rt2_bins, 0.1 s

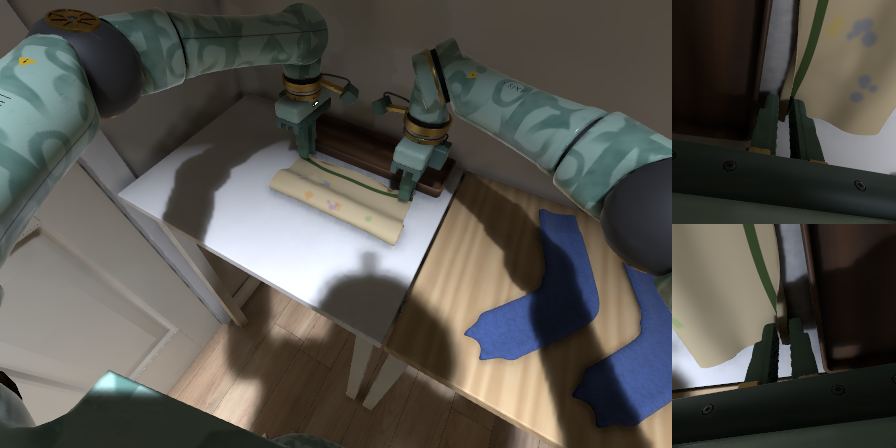R 592 29 825, -8 2 -100, 98 -20 -8, 12. L 639 245 824, -7 0 -100, -98 20 7, 12. Base. Head 19 54. Camera 182 24 1257, 55 19 -81, 33 -95 0

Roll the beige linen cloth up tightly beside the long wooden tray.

0 128 128 132 127 127 128 227 128 128 132 128 127 128 227 128 128 128 128 128
